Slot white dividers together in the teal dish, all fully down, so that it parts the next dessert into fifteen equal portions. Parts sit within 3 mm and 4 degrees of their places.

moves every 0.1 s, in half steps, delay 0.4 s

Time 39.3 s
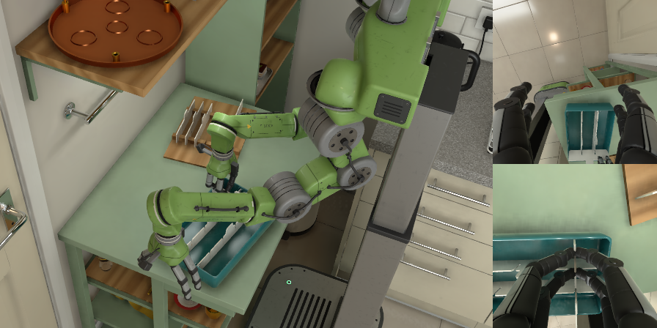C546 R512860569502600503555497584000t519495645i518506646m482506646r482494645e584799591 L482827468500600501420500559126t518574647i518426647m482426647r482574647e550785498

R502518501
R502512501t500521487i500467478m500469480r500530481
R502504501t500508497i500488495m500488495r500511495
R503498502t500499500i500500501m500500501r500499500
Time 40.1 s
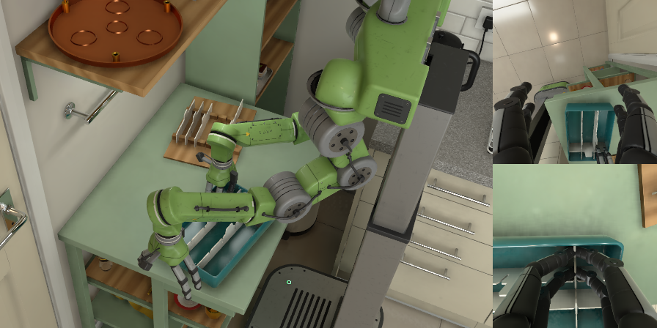C546 R512867569501600503555497584000t519493646i518507647m482507646r482493646e584801591 L482827468500600501420500559126t518574647i518426647m482426647r482574647e550785498

R502496501i500502500r500499500
R502478501499500502500i500501500m500501500
R502456504498502503500t500499501i500502500m500501501r500498501
R501444518496506502500t500499501m500502501
R498448539497514500500t500498501r500498501
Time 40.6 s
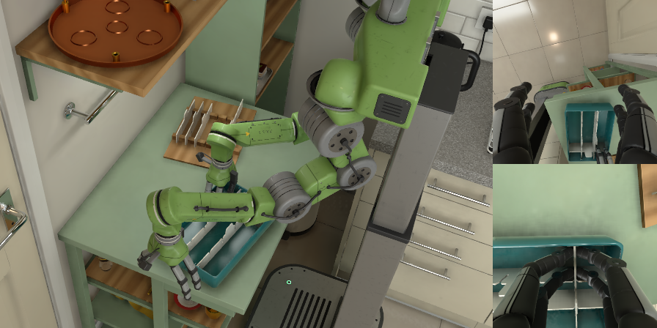C546 R512868569502600503555497584003t519490645i518510646m482510646r482491645e584801591 L482827468500600501420500559126t518574647i518426647m482426647r482574647e550785498

R491466571500526500500
R488486596500534500500r500499500
R488496609500538500500r500499500
R490500610500540500500
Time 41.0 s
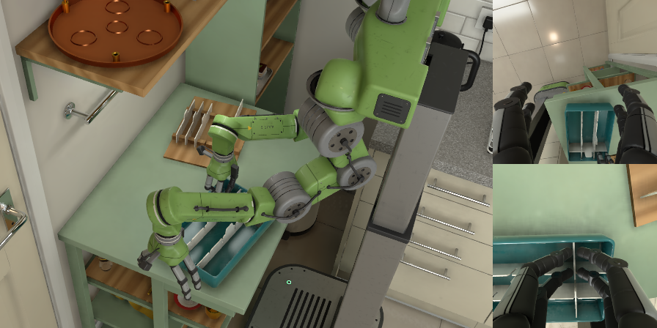C546 R511859571500600501557500582007t519489646i518512646m482511646r482489646e585799593 L482827468500600501420500559126t518574647i518426647m482426647r482574647e550785498

R488500609502540501500
R487498610502540501500
R488498609503540500500
R488498609503540500500
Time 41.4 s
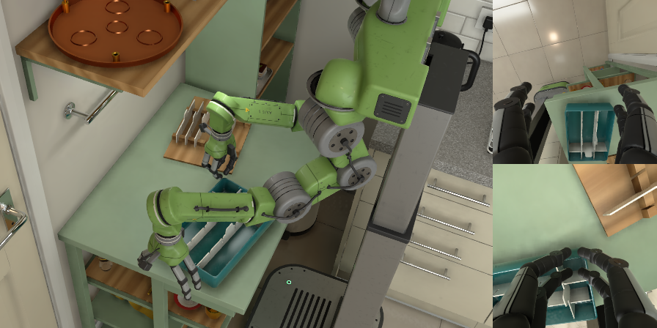C546 R508856593500600500577500563008t519488646i518512646m482512646r482488646e585799597 L482827468500600501420500559126t518574647i518426647m482426647r482574647e550785498

R485498609502538501500
R485498609502538501500
R488498609502540501500
R487498610502540501500
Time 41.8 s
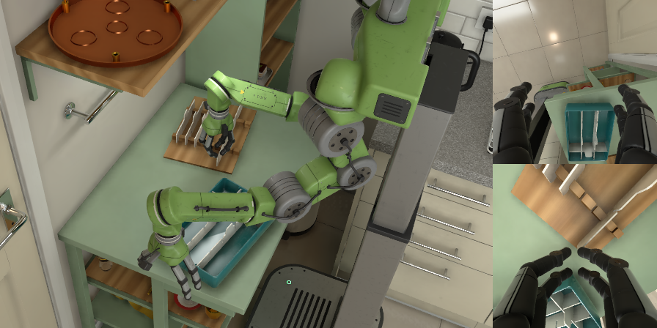C546 R506856613500600500591500542008t519488646i518512646m482512646r482488646e581799602 L482827468500600501420500559126t518574647i518426647m482426647r482574647e550785498

R487498610502540501500
R487498608503538500500
R487496608503538500500
R487496603502538501500
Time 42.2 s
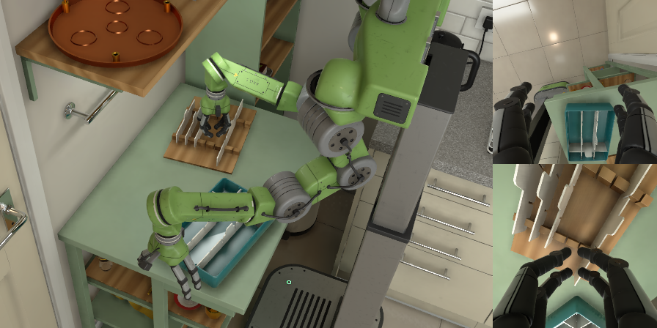C546 R503856635500600500599500515008t519488646i518512646m482512646r482488646e574797610 L482827468500600501420500559126t518574647i518426647m482426647r482574647e550785498

R492498584502532501500
R495498556502522501500
R500498527
hold
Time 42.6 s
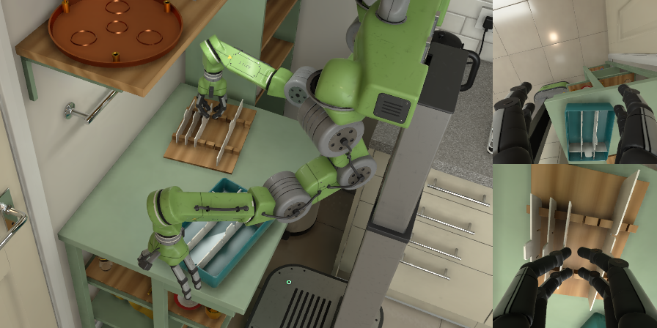C546 R500856658500600500599500487008t519488646i518512646m482512646r482488646e566793621 L482827468500600501420500559126t518574647i518426647m482426647r482574647e550785498

hold
R501498498500500500500
hold
hold
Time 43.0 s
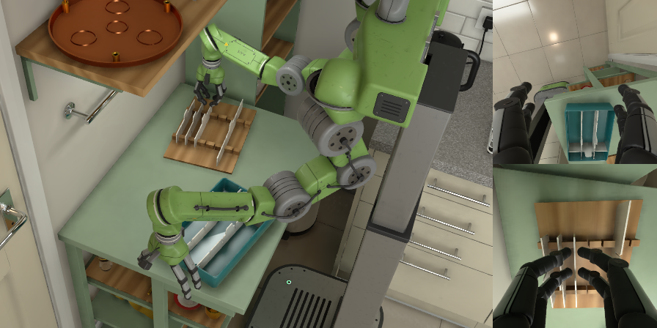C546 R499856668500600501597500474008t519488646i518512646m482512646r482488646e563791625 L482827469500600501420500559126t518574647i518426647m482426647r482574647e550785498

R501500498
hold
hold
R502498497
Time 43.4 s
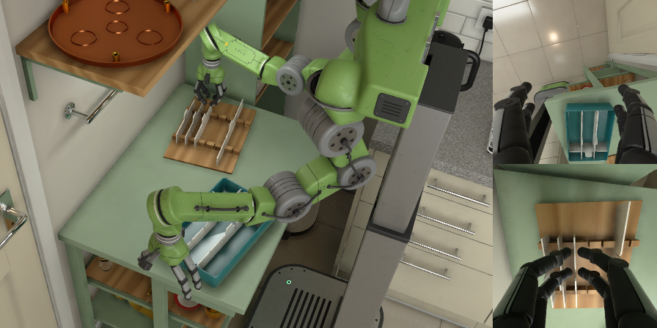C546 R499856668500600501597500474008t519488646i518512646m482512646r482488646e563791625 L482827468500600501420500559126t518574647i518426647m482426647r482574647e550785498

hold
R501500498
hold
hold
R502512501
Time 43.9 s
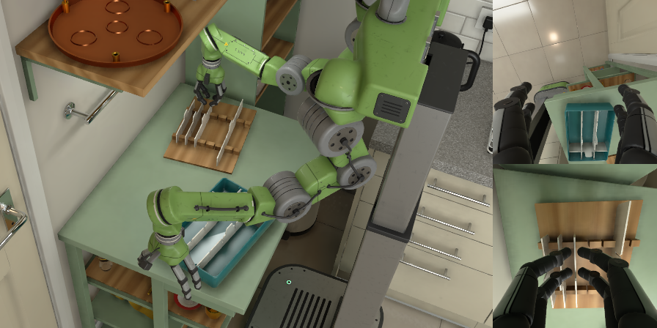C546 R499856668500600501597500474008t519488646i518512646m482512646r482488646e563791625 L482827468500600501420500559126t518574647i518426647m482426647r482574647e550785498

R503528502
R503538502
R502538501
R501532498
R503524500t500502500i500498500m500498500r500502500
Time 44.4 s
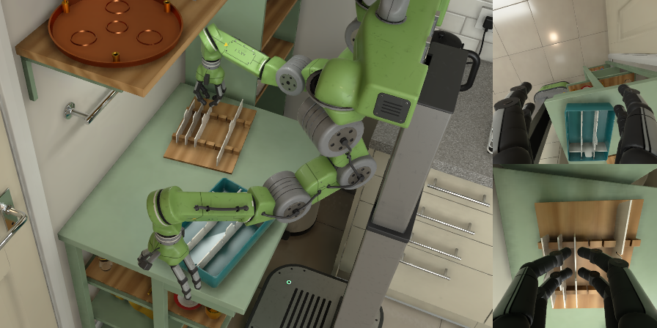C546 R498858668500600500597500474008t519488646i518512646m482512646r482488646e563792625 L482827468500600501420500559126t518574647i518426647m482426647r482574647e550785498

R502514501t500504500i500496500m500496500r500504500
R503506500m500496500r500504500
R501502498t500504500i500496500m500496500r500505500
Rt500504500i500496500m500495500r500505500
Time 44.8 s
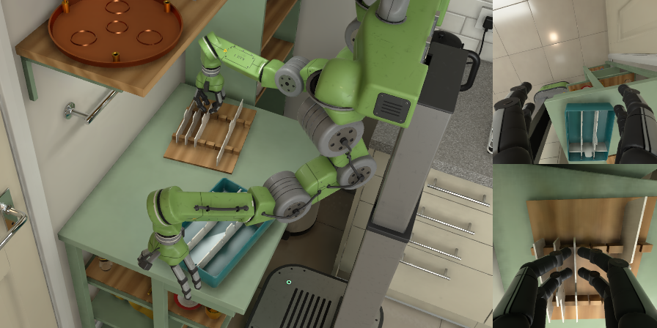C546 R499865668500600500597500474008t519488646i518512646m482512646r482488646e562793625 L482827469500600501420500559126t518574647i518426647m482426647r482574647e550785498

Rt500501500i500499500m500499500r500501500
Rt500511494i500483491m500482491r500517491
R503500500t500522486i500468478m500467478r500532478
R503498500t500529480i500460469m500459468r500540468
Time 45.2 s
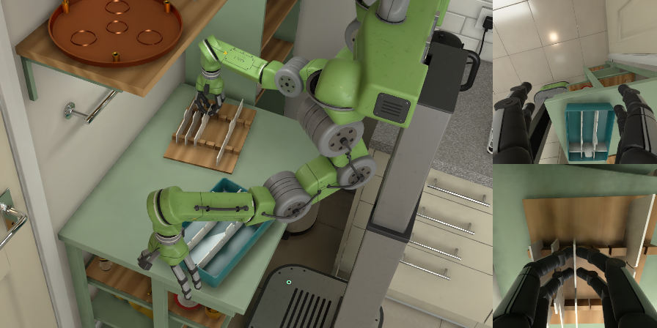C546 R498867668500600501597500474001t519492646i518509647m482509647r482492647e562793625 L482827468500600501420500559126t518574647i518426647m482426647r482574647e550785498

R503490500t500527481r500539469
R503484500t500527482i500461471m500461470r500538471
R502478501
R502472501t500526483
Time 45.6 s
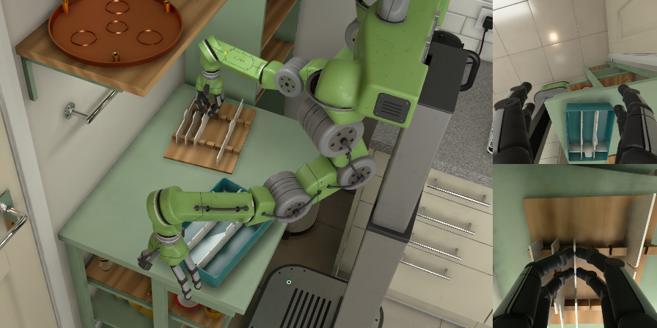C546 R499867668500600501597500474000t519494645i518507645m482507646r482494645e562793625 L482827469500600501420500559126t518574647i518426647m482426647r482574647e550785498

R500460500
R501452498
R501446498
R503446500
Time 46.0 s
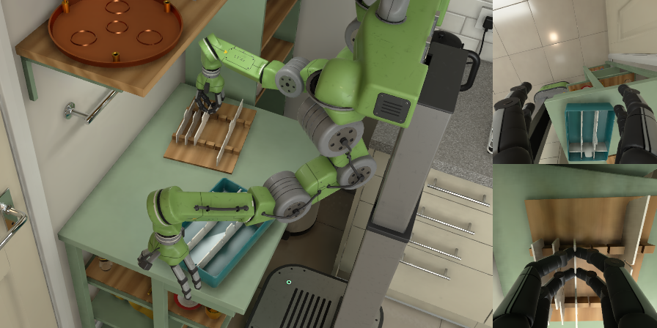C546 R499864668500600501597500474000t519495645i518507645m482506646r482494645e563793625 L482827468500600501420500559126t518574647i518426647m482426647r482574647e550785498

R503456500
R502468501
R501482498
hold
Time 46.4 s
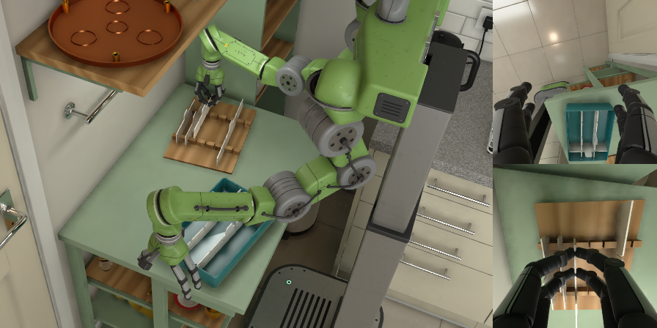C546 R498854668500600501597501474000t519495645i518507645m482506645r482494645e563791625 L482827469500600501420500559126t518574647i518426647m482426647r482574647e550785498

hold
hold
hold
hold
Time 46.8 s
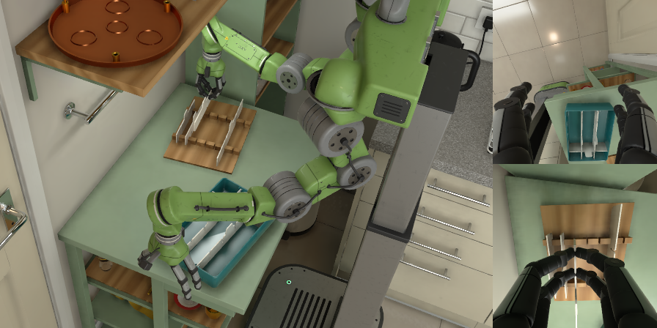C546 R499848668500600501597500474000t519495645i518507645m482506645r482494645e563789625 L482827468500600501420500559126t518574647i518426647m482426647r482574647e550785498

R503498502
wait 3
R501498488498496499500
R502498471498490496500
R502500444500480497500
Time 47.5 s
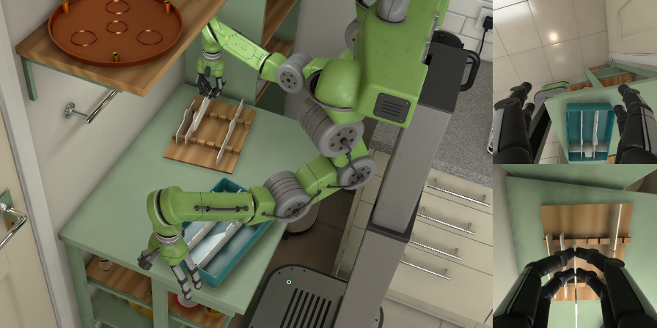C546 R499848668500600501597500474000t519495645i518507645m482506645r482494645e563789625 L482827468500600501420500559126t518574647i518426647m482426647r482574647e550785498

R505500421500472500500
R505498406500468500500
R505496404500466500500
R505498404498466499500
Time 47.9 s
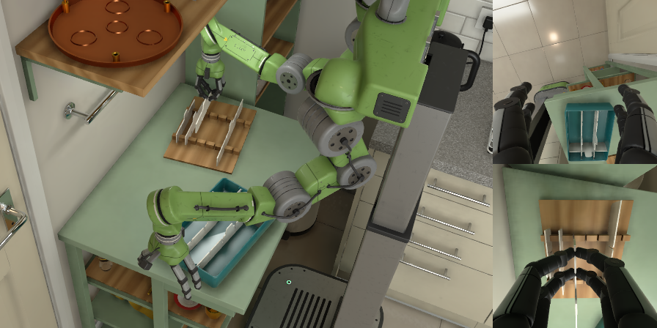C546 R499849661502600500599498484000t519495645i518507645m482506645r482494645e564790622 L482827469500600501420500559126t518574647i518426647m482426647r482574647e550785498

R505500404497468500500
R503500402497468500500
R505500401500468500500
R505498401500468500500
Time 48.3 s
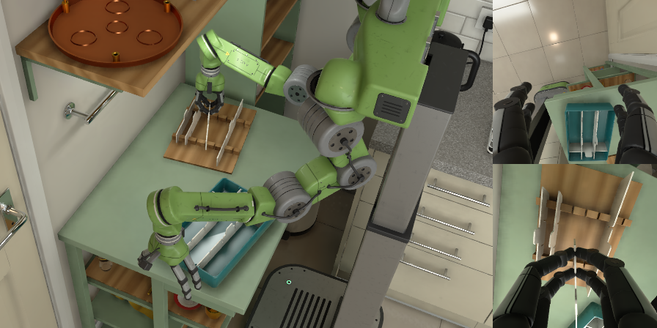C546 R499848643501600501600498505000t519495645i518507645m482506645r482494645e569793613 L482827468500600501420500559126t518574647i518426647m482426647r482574647e550785498

R506498399498468499500
R506498399497468500500
R505500396497468500500
R505500396498466499500
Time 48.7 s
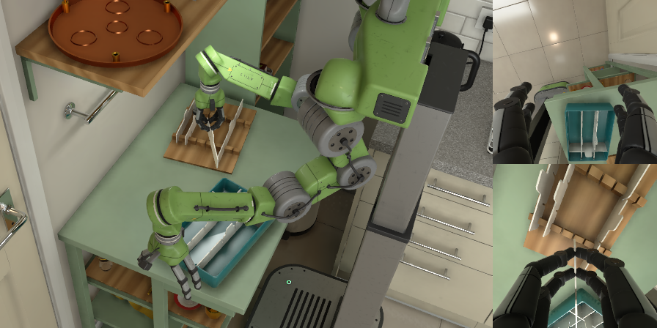C546 R500848620501600502595498530000t519495645i518507645m482506645r482494645e574795605 L482827468500600501420500559126t518574647i518426647m482426647r482574647e550785498

R507500395498466499500
R508498396497468500500
R509498394499468502500
R511498393499468502500
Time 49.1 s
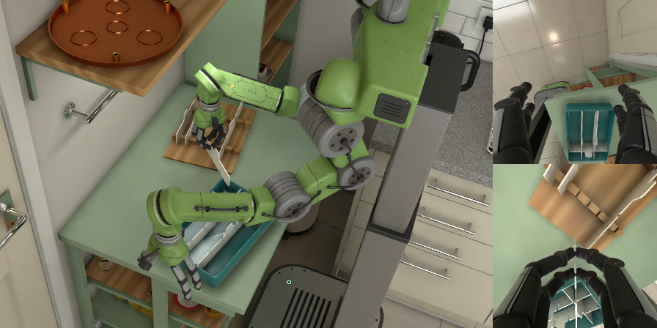C546 R500848601501600502587498549000t519495645i518507645m482506645r482494645e576795599 L482827468500600501420500559126t518574647i518426647m482426647r482574647e550785498

R511500393498468499500
R511504393498468499500
R510506397497468500500
R509504422497476500500
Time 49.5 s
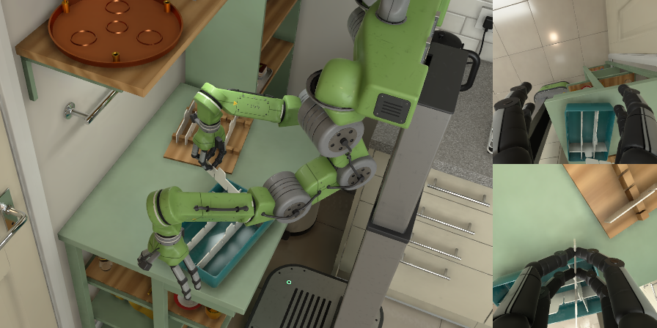C546 R502848579501600502573498568000t519495645i518507645m482506645r482494645e576795593 L482827468500600501420500559126t518574647i518426647m482426647r482574647e550785498

R506500449497486500500
R504500478499494502500
Ri500461470m500460469r500538472
R503498502
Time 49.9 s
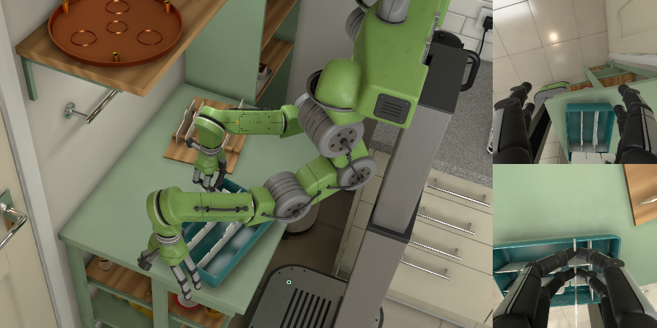C546 R503849559501600502557498582000t519495645i518507645m482506645r482494645e574795586 L482827468500600501420500559126t518574647i518426647m482426647r482574647e550785498

R503498502498500499500
hold
hold
R500506500
